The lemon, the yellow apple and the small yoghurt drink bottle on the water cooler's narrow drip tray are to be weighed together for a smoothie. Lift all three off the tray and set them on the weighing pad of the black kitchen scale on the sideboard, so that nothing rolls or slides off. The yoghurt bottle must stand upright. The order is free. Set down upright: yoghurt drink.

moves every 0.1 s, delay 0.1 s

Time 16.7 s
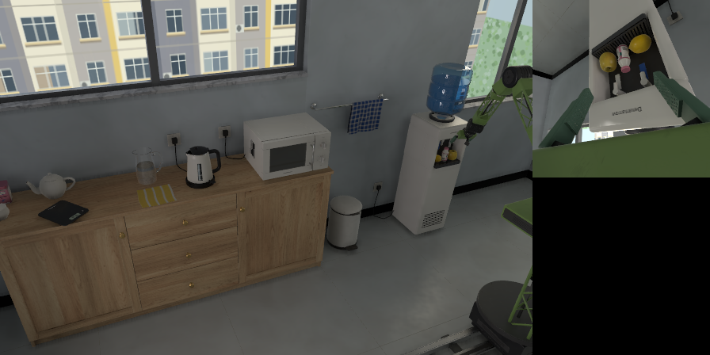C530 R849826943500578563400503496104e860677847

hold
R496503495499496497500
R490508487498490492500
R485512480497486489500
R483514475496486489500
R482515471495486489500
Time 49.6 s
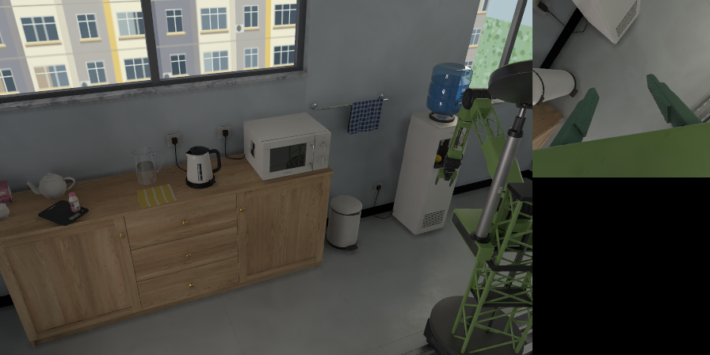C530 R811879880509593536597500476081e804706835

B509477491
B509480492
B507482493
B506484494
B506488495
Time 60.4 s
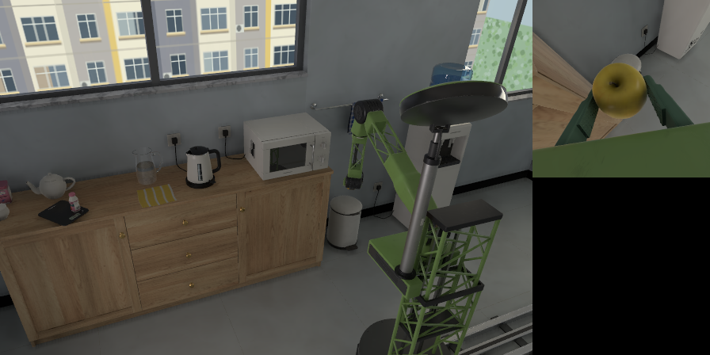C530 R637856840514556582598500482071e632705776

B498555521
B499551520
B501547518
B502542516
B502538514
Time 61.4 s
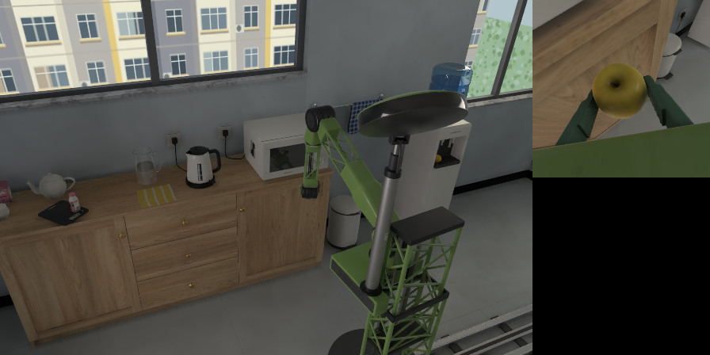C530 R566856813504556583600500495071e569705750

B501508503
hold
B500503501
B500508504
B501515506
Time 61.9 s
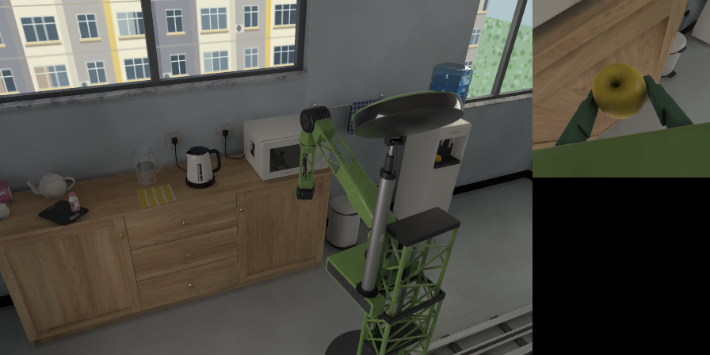C530 R560856811503556583600500496071e564705748

B503521508
B503526510
B503532512
B505537514
B506542516
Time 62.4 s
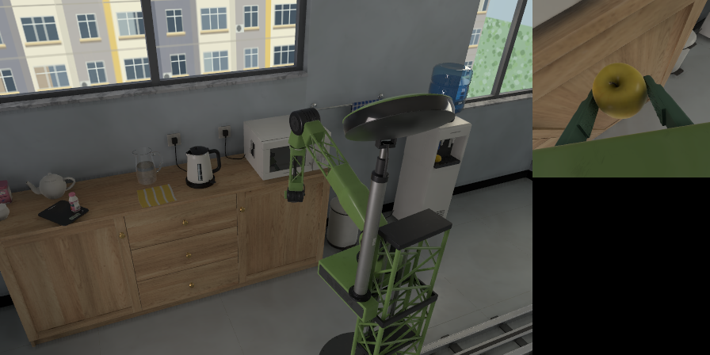C530 R542855803500556583600500500071e548705740

B506546518
B508550520
B510554521
B511558522
B512561523
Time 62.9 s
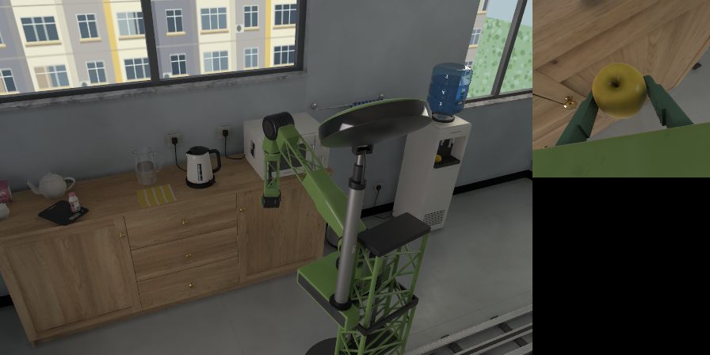C530 R503856787495556582600500507071e513705724

B514564525
B516566526
B518567526
B520568526
B521569527
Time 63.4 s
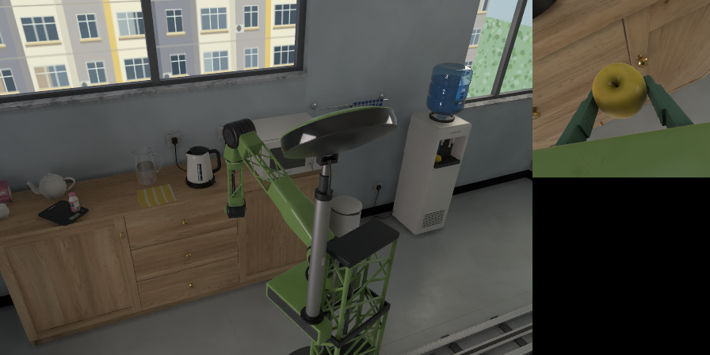C530 R450856762487556582599500516071e467705701

B522569528
B524569528
B526568527
B527566526
B527563526
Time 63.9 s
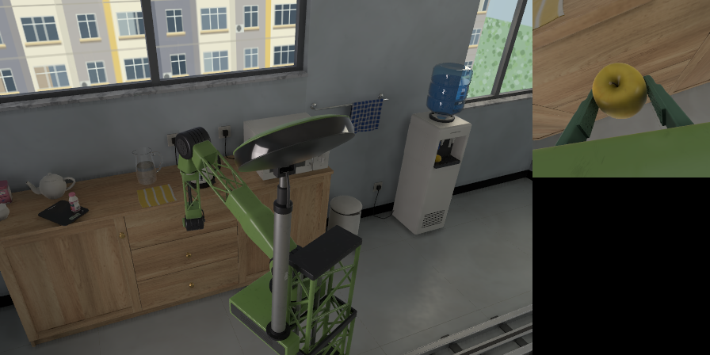C530 R394856733478556580597500526071e417705673

B527561526
B528559525
B528555523
B527551522
B526548521
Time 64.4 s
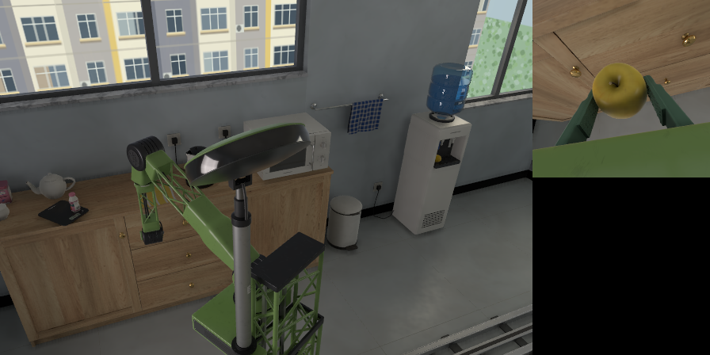C530 R344856704471556577594500535071e372705647

B525544519
B523539517
B521535516
B519530514
B517526512
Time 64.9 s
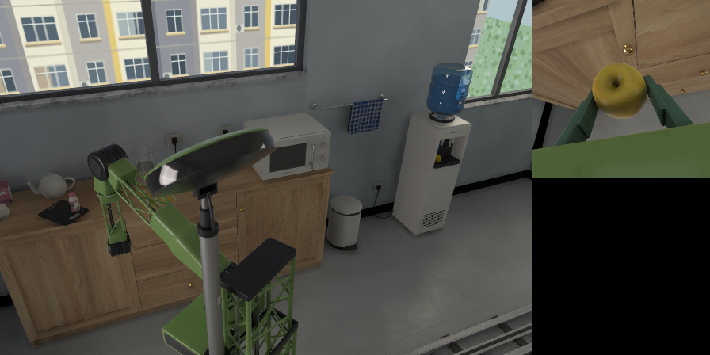C530 R308856682465556575591500542071e340705628

B514521510
B511516507
B507511505
B504507503
hold
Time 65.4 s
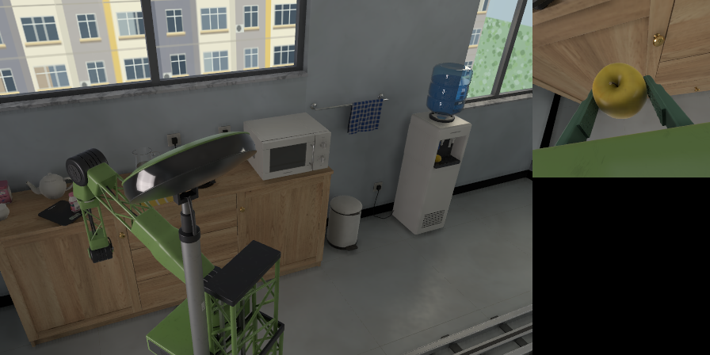C530 R291856672463556574589500545071e325705618

hold
hold
hold
R491492506
R482483512500501500500
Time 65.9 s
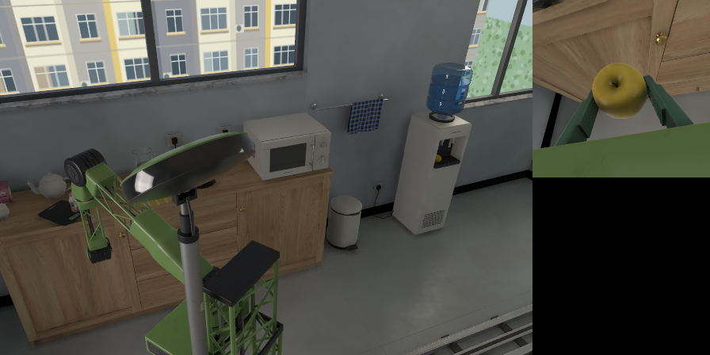C530 R290856671462556574589500545071e324705618

R474476517
R469472521500501500500
R466470523500501500500
R465469523500501500500
R465470524501501500500
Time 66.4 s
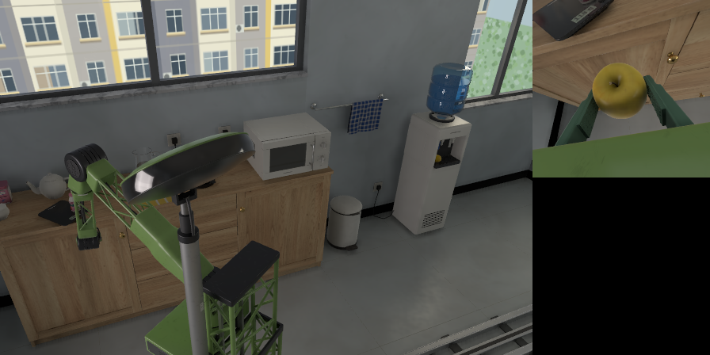C530 R275843681464557574590500543071e328697615

R465472524501502501500
R464473524500502501500
R463473525500502500500
R463475526500502500500
R462478526501502500500
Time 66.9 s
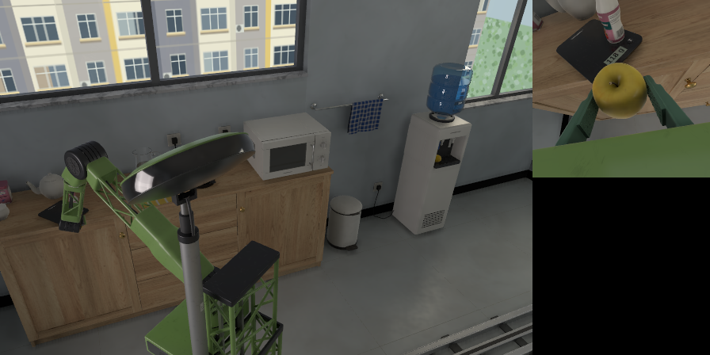C530 R256828694467556576592500540071e329695613

R461481526501502500500
R460485527500503501500
R460491528500503501500
R460496529501503500500
R461501530501504500500
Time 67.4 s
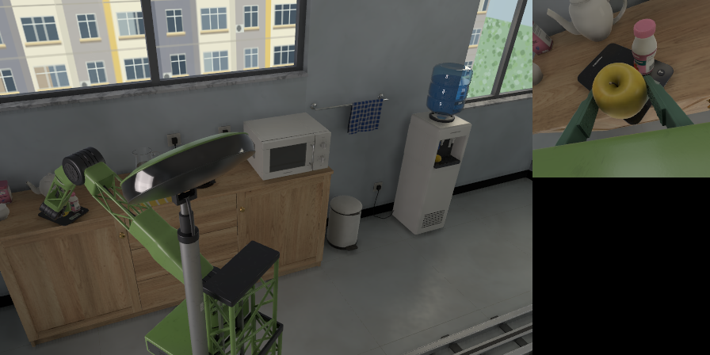C530 R234819709471557577594500535071e324704615

R464504531501504500500
R470508533
R477512533501502500500
R485516530
R492519523
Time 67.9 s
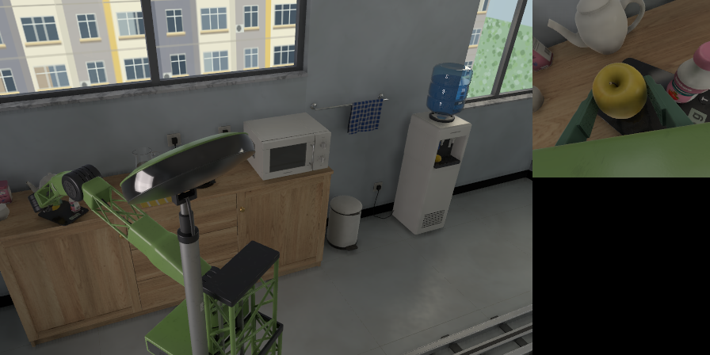C530 R216821726476556579595500530071e315728622

R497518514
R499514505
R500508500
hold
hold
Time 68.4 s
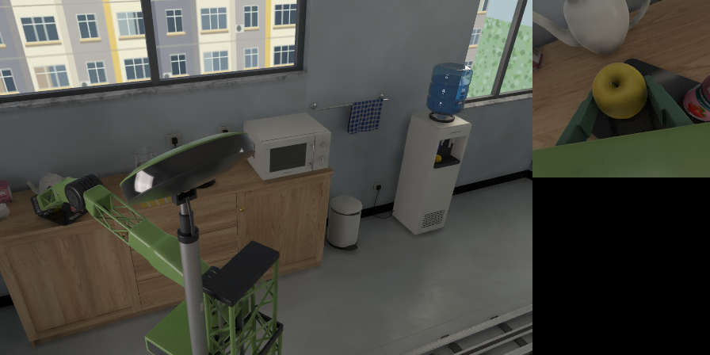C530 R213829732476556579596500530071e314739626

hold
hold
hold
R500500500500500500513
hold
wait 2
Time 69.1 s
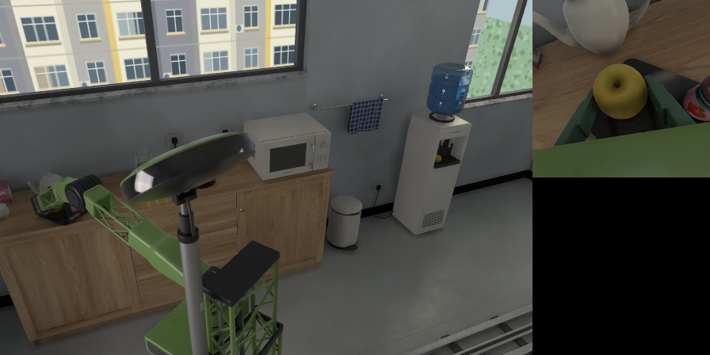C530 R213829732476556579596500529078e314739626

hold
hold
R502497495
R505490485
R507482475
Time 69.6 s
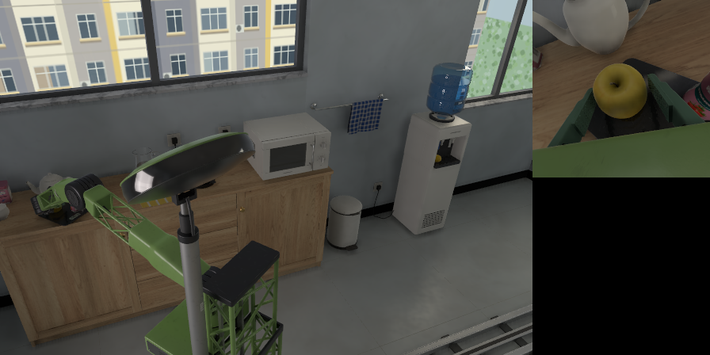C530 R213829732476556579596500530084e314738626

R509478469
R512478465499499500500
R514478463499498500500
R517488461497495499500
R522505459495490498500
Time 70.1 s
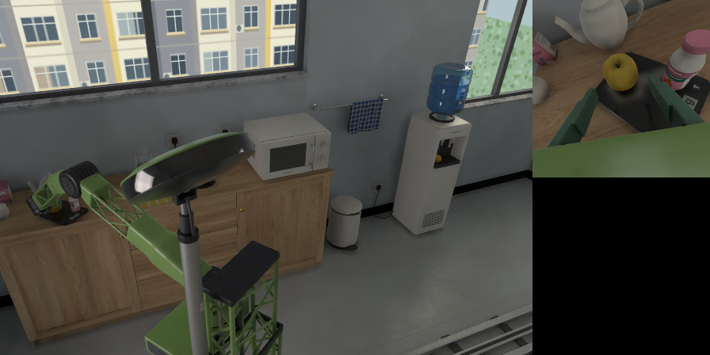C530 R219818715474556579595500531084e317716616

R527517460494487497497
R528524461493485496500
R527526463492485496500
R526524466493486496500
R524523469494487496500
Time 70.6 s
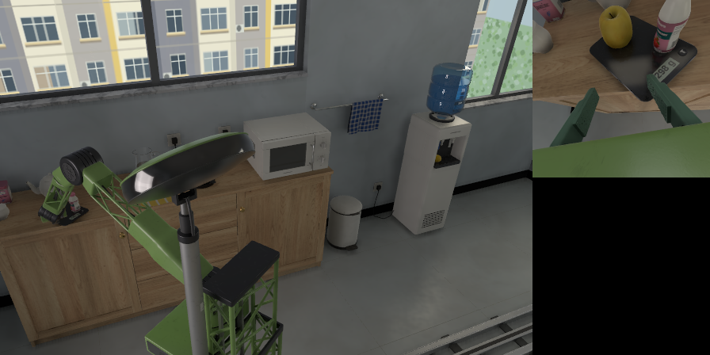C530 R233826693460565564585500553081e325699612

R522522471494487495500
R522521472495488495500
R522520472495488496497
R522519472495488496500
R523519472495488495500
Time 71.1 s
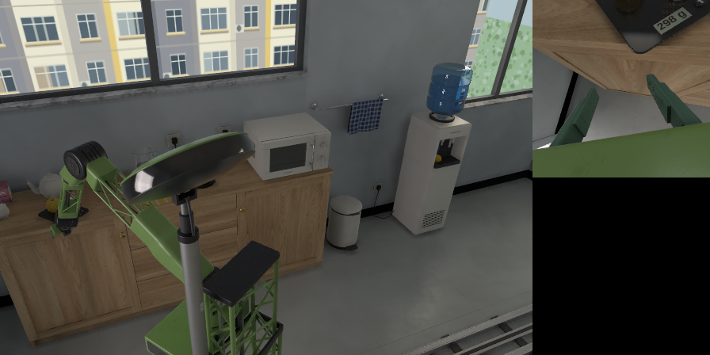C530 R245837676452574547570500572080e329693613

R522520471496488495500
R524522469496487495500
R527523466496485494500
R529524464496484493500
R531526461496484492497
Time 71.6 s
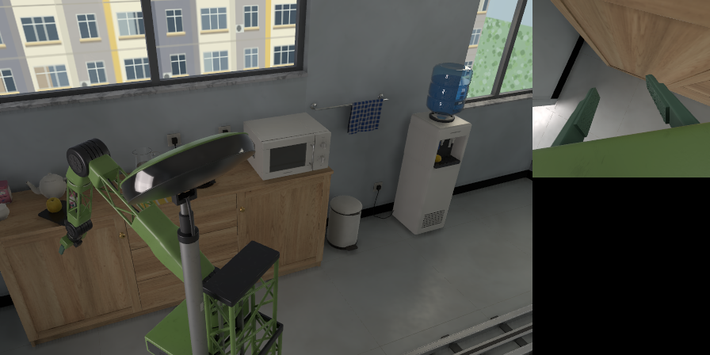C530 R259848660450581529550500587078e331692614

R533527460496483492497
R534527460497483492500
R533526461497483492500
R531525462498484492500
R527521469499486493500
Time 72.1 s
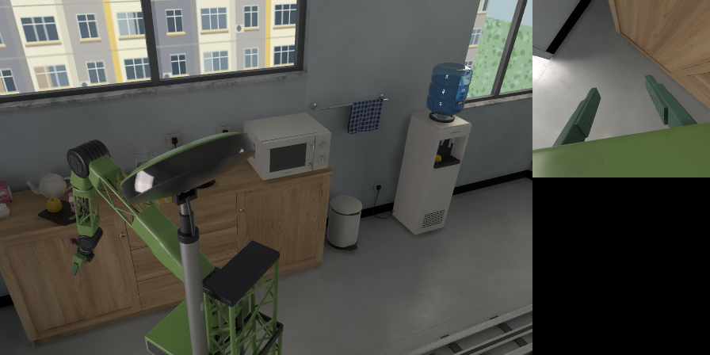C530 R277862638456589510521500598075e330694615

R520516477499490495500
R511509487499494497500
R504503495
hold
hold
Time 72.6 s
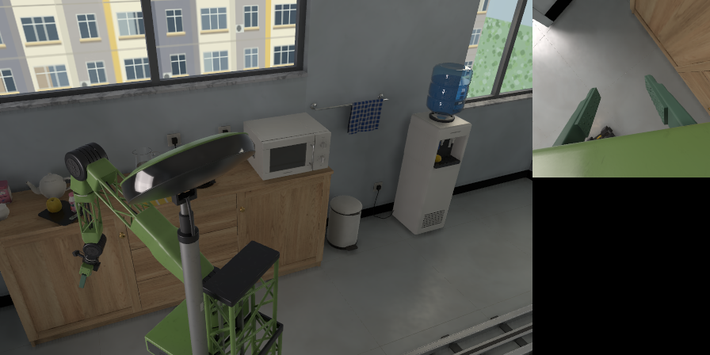C530 R286869628462593502505500600075e328697615

hold
hold
B499498499
B497495498
B494491496
B490487494
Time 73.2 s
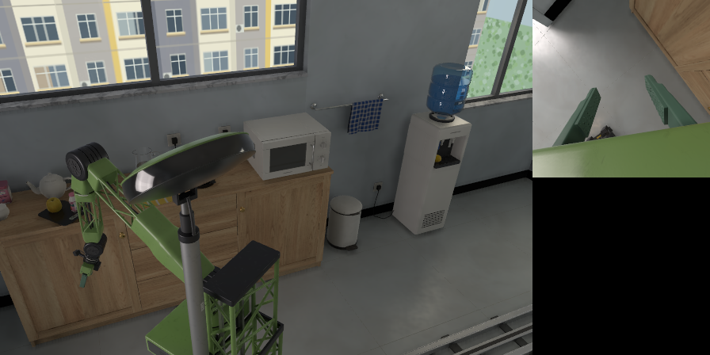C530 R287869629462593502505500600075e329697616

B487482492
B485477491
B483474489
B480470487
B478466486
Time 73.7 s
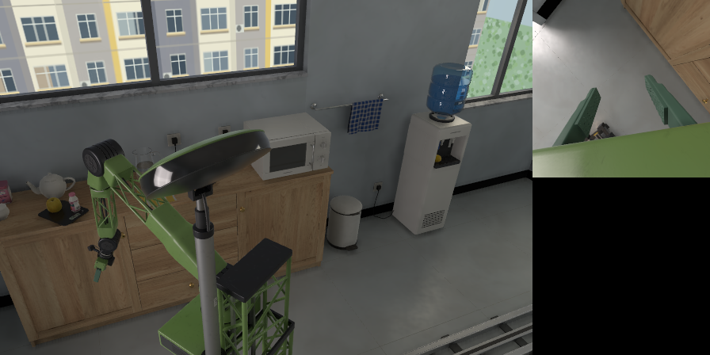C530 R302869639463593503508500600075e344697625

R501500500 B476462484
B474458483
B473454481
B472451480
B470448479
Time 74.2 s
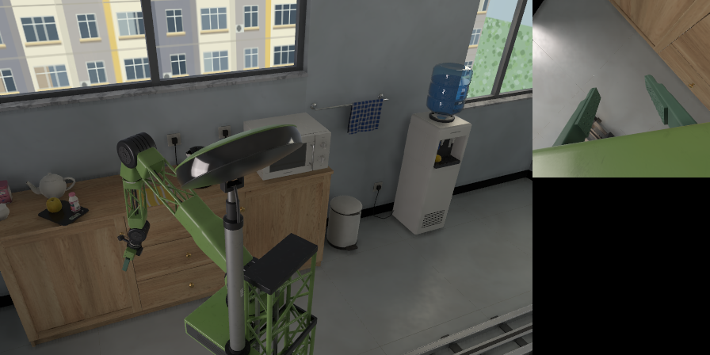C530 R333869660463593506515500599075e374697643

B470444478
B470441477
B469439476
B470437476
B471435476
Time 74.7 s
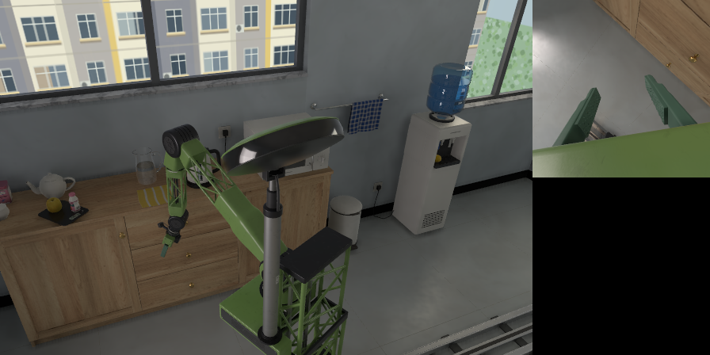C530 R376869687463593509523500597075e416697667

B472434475
B472432475
B473431474
B475431475
B477431475
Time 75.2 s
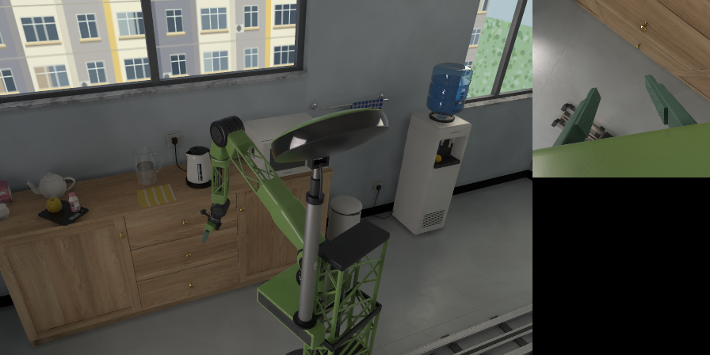C530 R427869717464593512532500595075e464697693

B478432475
B480433476
B482434477
B483436477
B485439477
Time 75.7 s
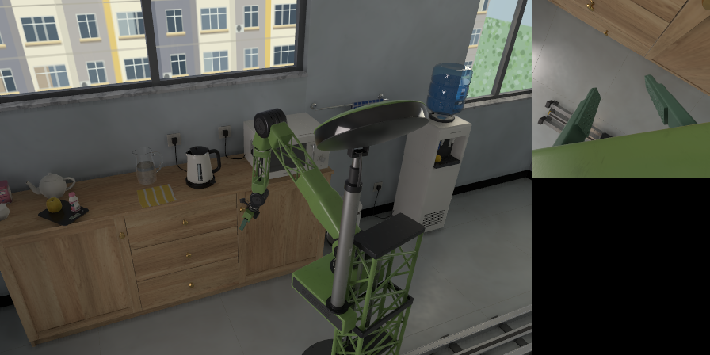C530 R477869745466593515541500591075e512697717

B487441479
B489444480
B490447481
B492451483
B493455484
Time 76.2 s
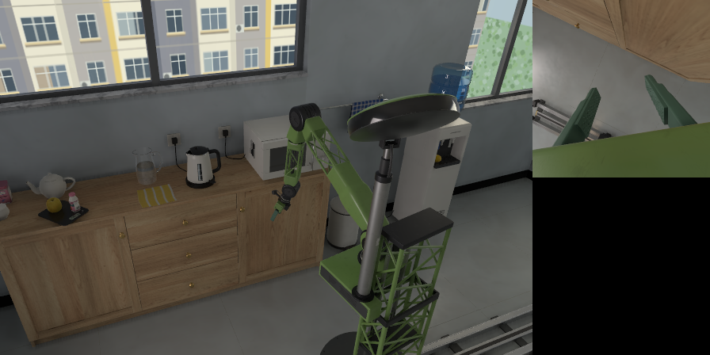C530 R521869767467593518548500588075e553697737

B494460485
B496464487
B496469489
B497474491
B498478492
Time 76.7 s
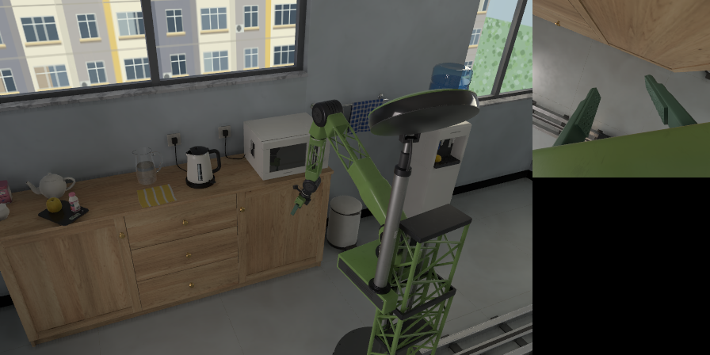C530 R550869781468593520553500585075e581697749

B498483494
B499488496
B500494498
B500498499
B499496499
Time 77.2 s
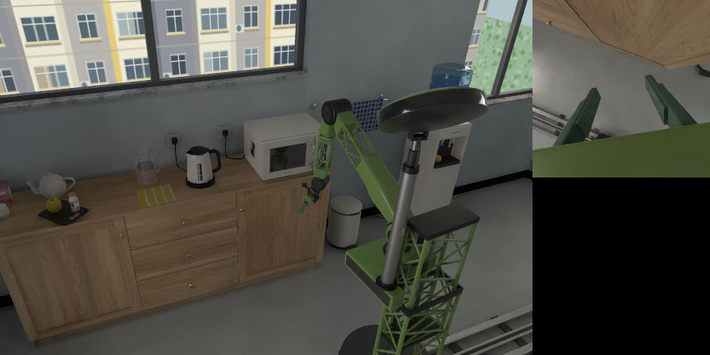C530 R561869787468593520555500584075e591697754

B499491497
B499486495
B499481493
B499476492
B498471490
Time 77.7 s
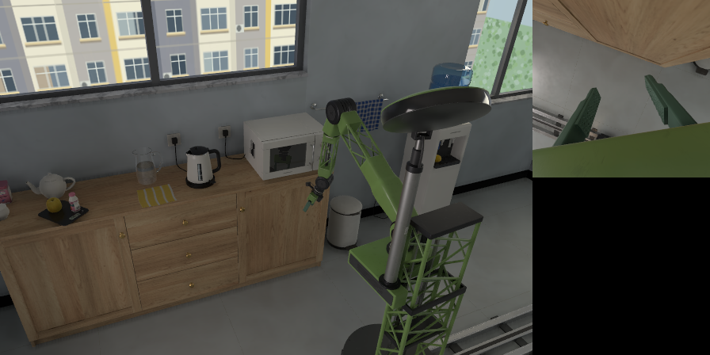C530 R569869790469593521556500583075e599697757

B497467488
B498463487
B499459485
B498455484
B499451483
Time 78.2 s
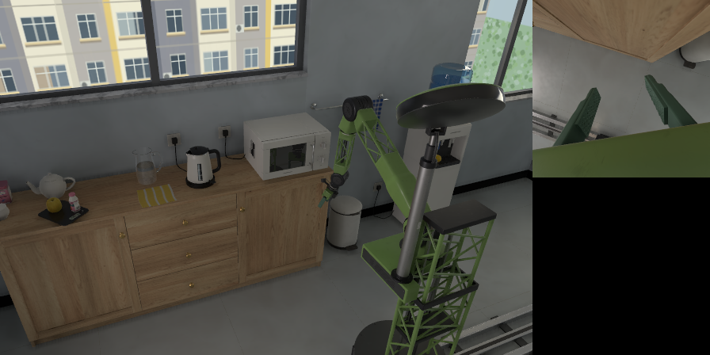C530 R595869802470593522560500580075e623697768

B500447482
B500444480
B501441479
B503438479
B504435478
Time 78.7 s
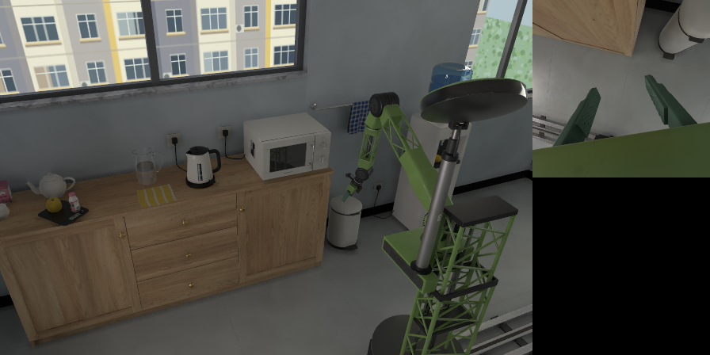C530 R636869819471593525565500576075e661697783

B504434477
B505432476
B507431476
B509430476
B510430475
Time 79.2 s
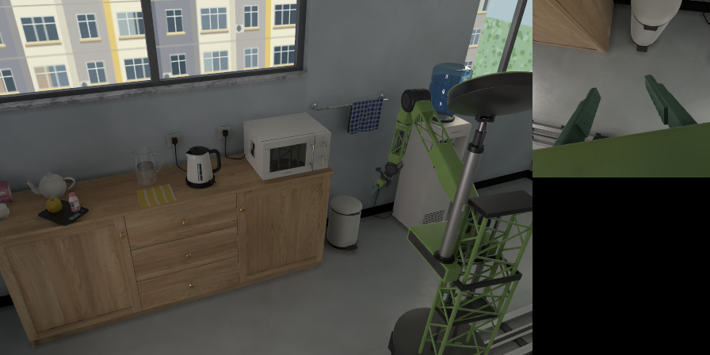C530 R687869840474593527572500570075e709697801

B511430475
B513430476
B514431476
B515433476
B516434476
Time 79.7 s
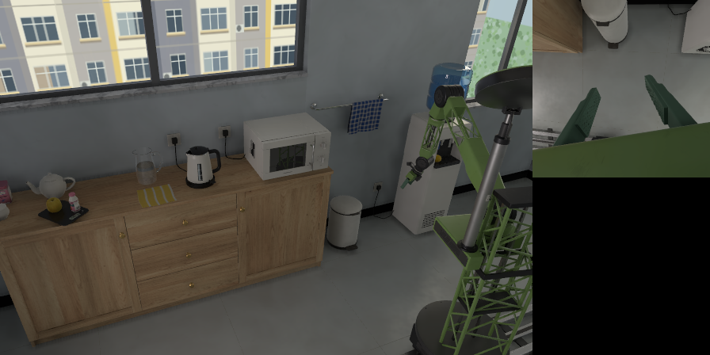C530 R742869860476593529578500563075e761697819

B516436477
B517438478
B518441479
B518444480
B518447480
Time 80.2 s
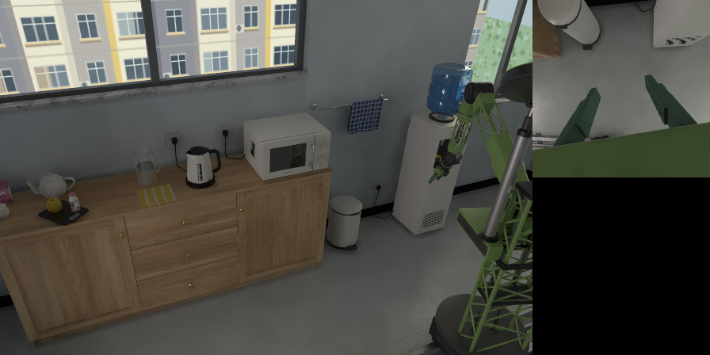C530 R793869876479593531583500556075e808697835

B517451482
B516455483
B516458484
B516462485
B514466487
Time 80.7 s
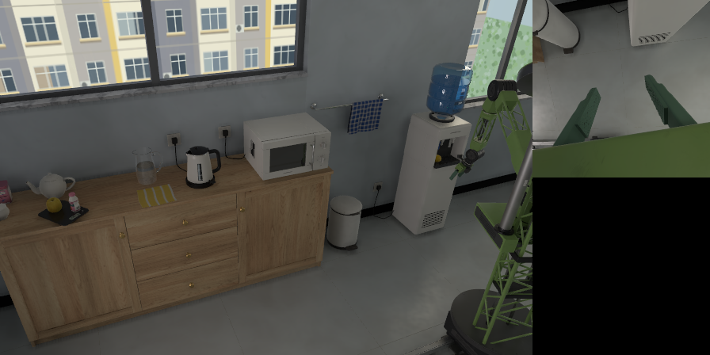C530 R833869888481593533587500550075e845697846

B512470489
B511475491
B510480492
B508484493
B505488495
